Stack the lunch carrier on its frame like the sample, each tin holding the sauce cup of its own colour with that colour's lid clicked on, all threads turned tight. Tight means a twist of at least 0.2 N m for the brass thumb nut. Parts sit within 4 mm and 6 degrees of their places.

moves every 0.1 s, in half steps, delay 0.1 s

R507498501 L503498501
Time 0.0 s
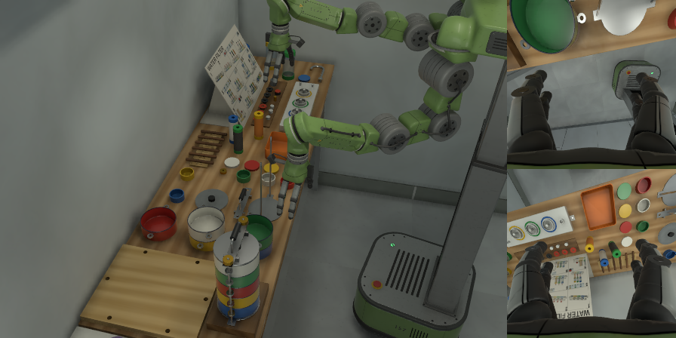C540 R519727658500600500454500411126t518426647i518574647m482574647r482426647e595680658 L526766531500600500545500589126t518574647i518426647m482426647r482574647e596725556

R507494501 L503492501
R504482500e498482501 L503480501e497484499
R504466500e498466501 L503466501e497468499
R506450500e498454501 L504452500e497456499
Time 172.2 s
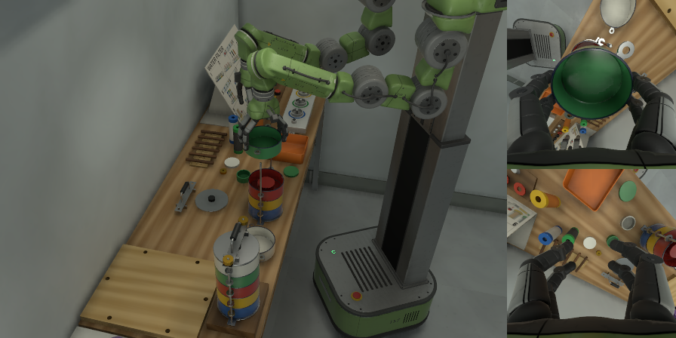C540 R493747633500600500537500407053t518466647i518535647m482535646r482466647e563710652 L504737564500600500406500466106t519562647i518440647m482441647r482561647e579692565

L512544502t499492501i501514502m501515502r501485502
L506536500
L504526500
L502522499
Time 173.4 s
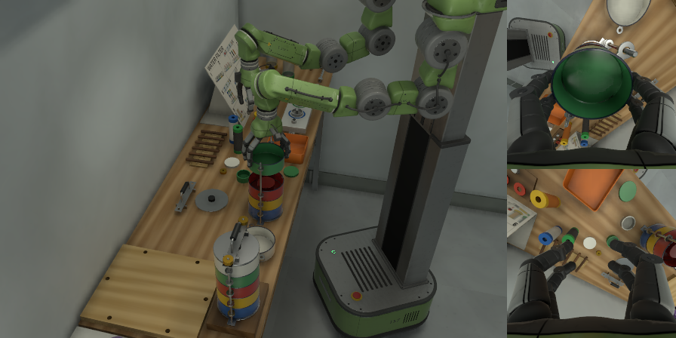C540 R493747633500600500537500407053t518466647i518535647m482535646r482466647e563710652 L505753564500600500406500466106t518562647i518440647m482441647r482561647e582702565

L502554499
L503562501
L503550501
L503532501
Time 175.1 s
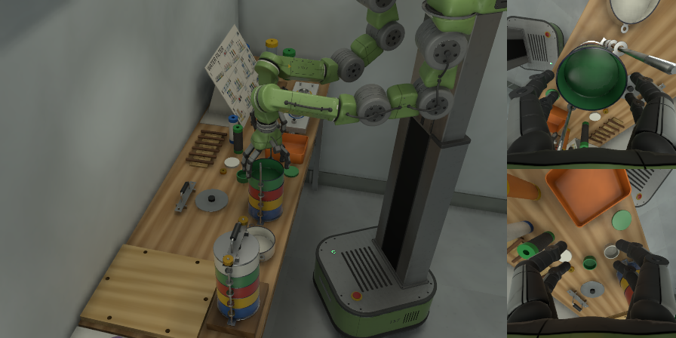C540 R513773622500600500577500436071t518456647i518544647m482544646r482457647e584724654 L505758564500600500406500466119t518568647i518433647m482434647r482568647e582702565

R571590466500452500500 L504400490i500495500m500495500
R567584468500454500500 L508420473
R551562477498464501500e519510509 L517468437i500499500m500499500e503490477
R534540484498476501500 L526514401
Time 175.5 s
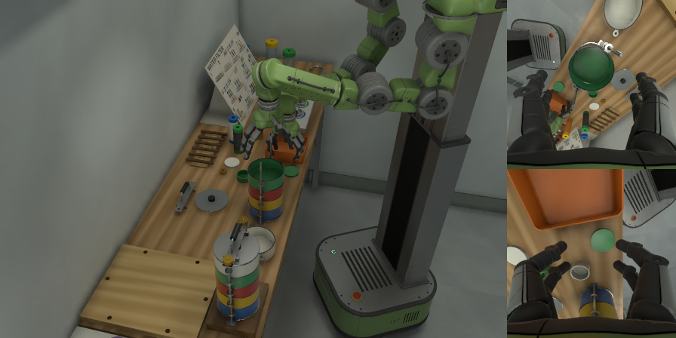C540 R527792615500600501594500467072t518456647i518544647m482544646r482457647e592728658 L506739560499600500406499466126t518574647i518426647m482426647r482574647e582695562

R518520492 L532542385
L533550387
L532554389
L530554390
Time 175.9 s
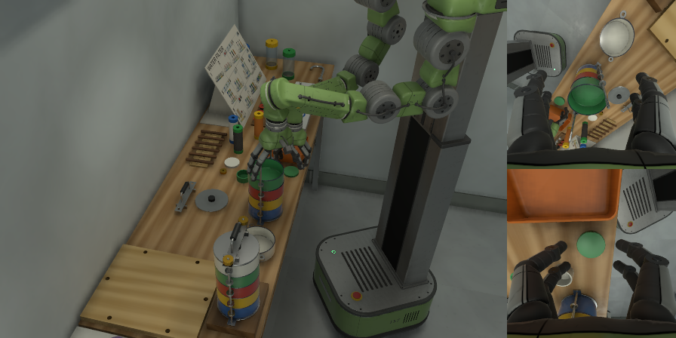C540 R530796614500600500597500474072t518456647i518544647m482544646r482457647e593729658 L513748535500600501406500466126t518574647i518426647m482426647r482574647e586700554

L528552391
L529550397
L525542418
L518528443
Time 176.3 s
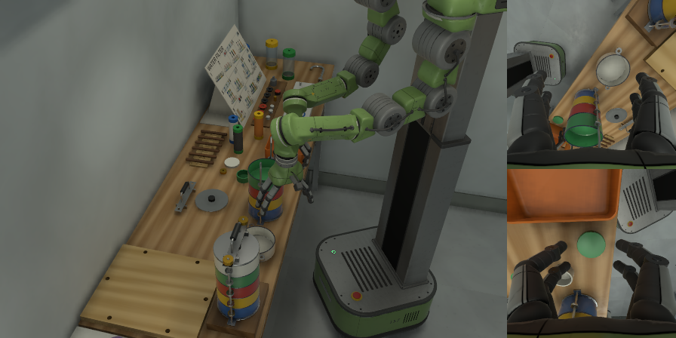C540 R530796614500600500596500474072t518456647i518544647m482544646r482457647e593729658 L519760512500600501406501466126t518574647i518426647m482426647r482574647e587705546

R503500501 L509512470
hold
hold
hold
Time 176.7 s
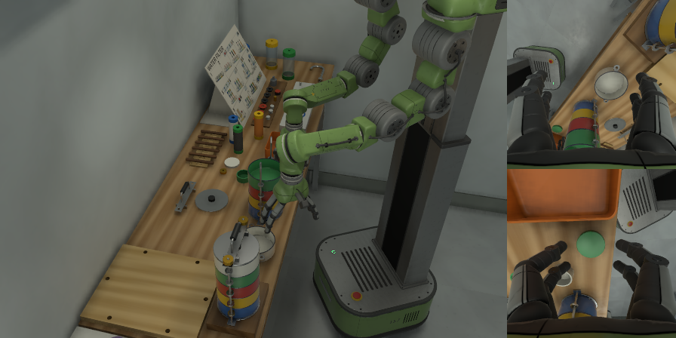C540 R530796613500600500596500474072t518456647i518544647m482544646r482457647e593729658 L520762506500600501406500466126t518574647i518426647m482426647r482574647e587705545

hold
hold
hold
hold
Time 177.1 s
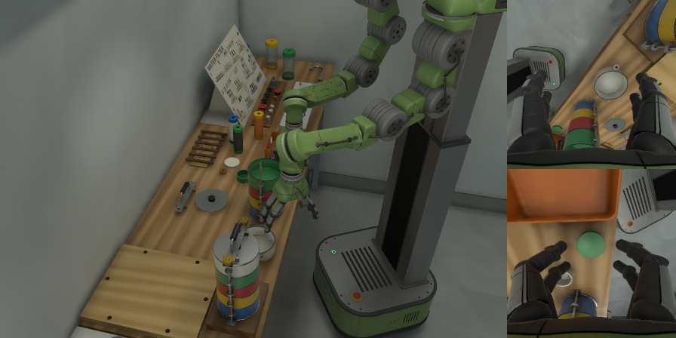C540 R530796614500600500596500474072t518456647i518544647m482544646r482457647e593729658 L520762507500600500406500466126t518574647i518426647m482426647r482574647e587705545

L502498504
hold
hold
hold
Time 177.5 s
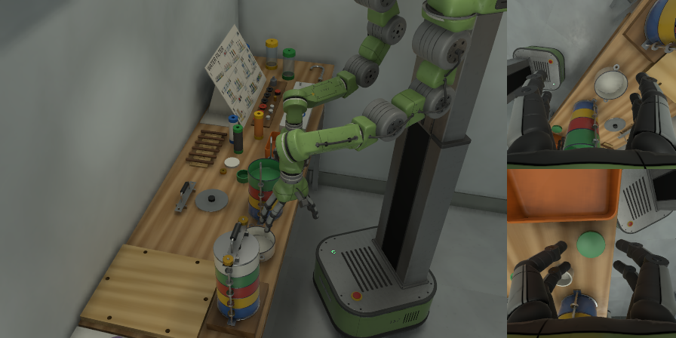C540 R530796614500600500596500474072t518456647i518544647m482544646r482457647e593729658 L520762507500600500406500466126t518574647i518426647m482426647r482574647e587705545

R501522502500498500500t500505500i500495500m500495500r500505500
R499546503
R499548503t500505500i500495500m500495500r500505500
R501538502t500505500i500495500m500495500r500505500
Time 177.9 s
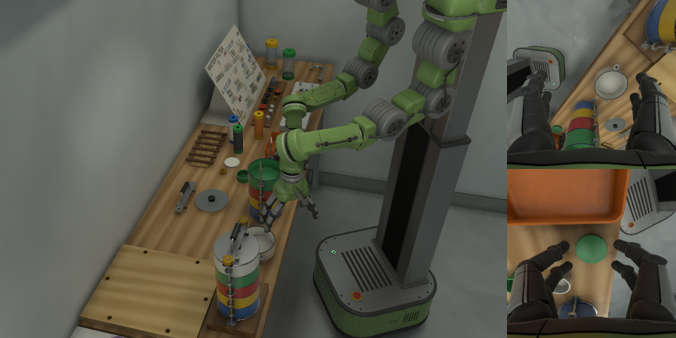C540 R530803614500600500597500474062t518461647i518540647m482539646r482461647e592731658 L520762507500600500406500466126t518574647i518426647m482426647r482574647e587705545

R503522501t500505500i500495500m500495500r500505500
Rt500505500i500495500m500495500r500505500
Rt500505500i500495500m500495500r500505500
Rt500505500i500495500m500495500r500505500
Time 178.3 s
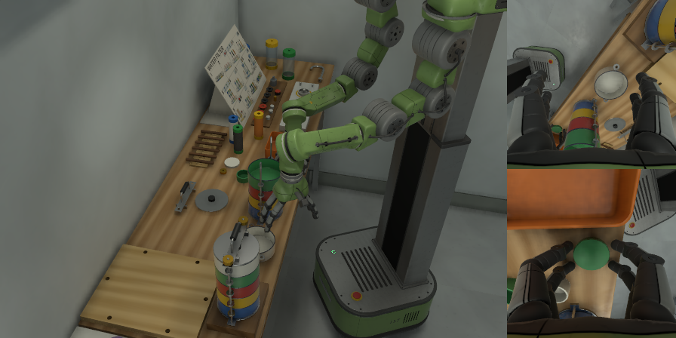C540 R530806614500600500597500474053t518467647i518536647m482534646r482466647e592731658 L520762507500600500406500466126t518574647i518426647m482426647r482574647e587705545

Rt500505500i500495500m500495500r500505500
Rt500506500i500495500m500495500r500505500
Rt500501500i500495500m500501500r500505500
Ri500495500m500501500r500505500
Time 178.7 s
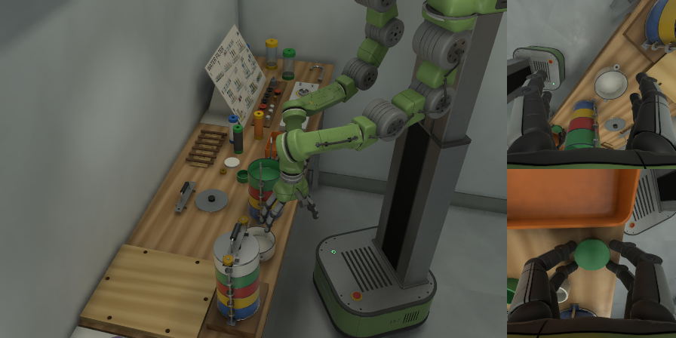C540 R530806614500600500597500474045t518472647i518533647m482532647r482471647e592731658 L520762507500600500406500466126t518574647i518426647m482426647r482574647e587705545

Ri500495500r500501500
Ri500499500
Rt500505499i500495499m500494499r500506499
Rt500508498i500491498m500490498r500510498
R502496504
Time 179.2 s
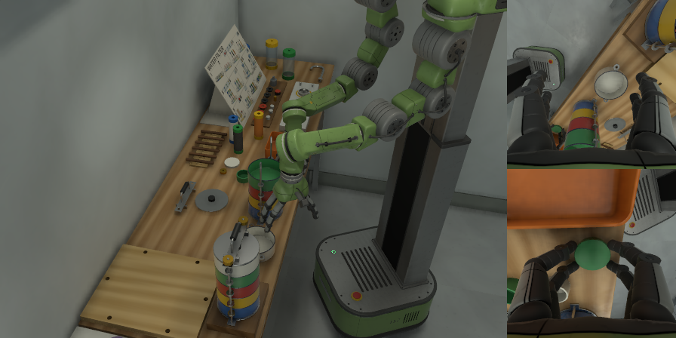C540 R530806614500600500597500474042t518473647i518531646m482531646r482472646e592731658 L520762507500600500406500466126t518574647i518426647m482426647r482574647e587705545

R499472503i500491498
R487446499
R453438491
R416446485
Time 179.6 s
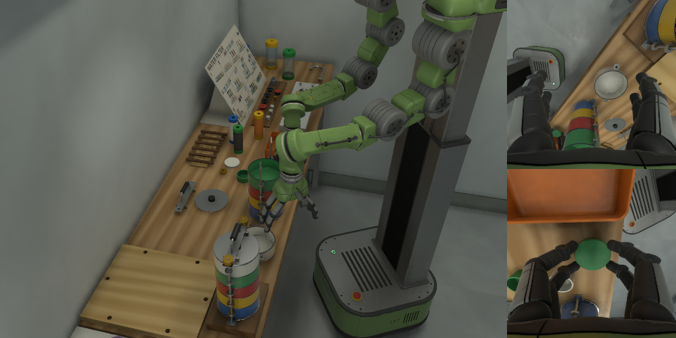C540 R525797613500600500597500474041t519473646i518531646m482531646r482473646e590729656 L520762507500600500406500466126t518574647i518426647m482426647r482574647e587705545

R392460480
R384476477
R382484477
R388488481
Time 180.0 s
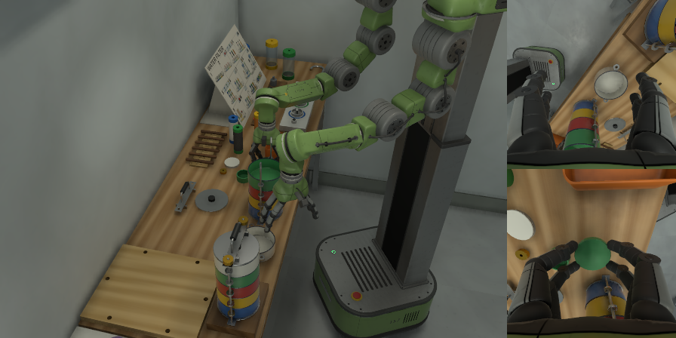C540 R500791608501600500597499474041t519473646i518531646m482531646r482473646e568724645 L520762507500600500406500466126t518574647i518426647m482426647r482574647e587705545

R414490486
R442492491
R472494496
hold
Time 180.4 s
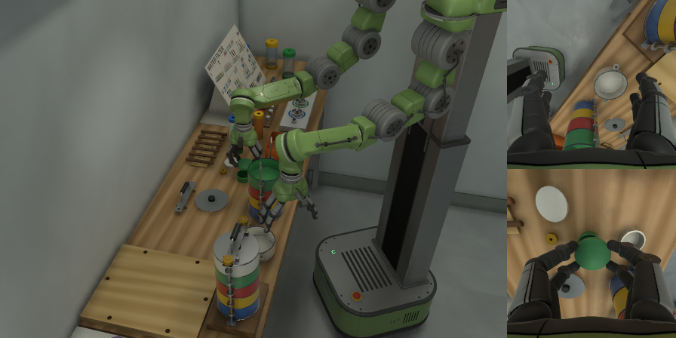C540 R486790606500600500597500474041t519473646i518531646m482531646r482473646e555719640 L520762507500600500406500466126t518574647i518426647m482426647r482574647e587705545

hold
hold
R500522500
R498542501
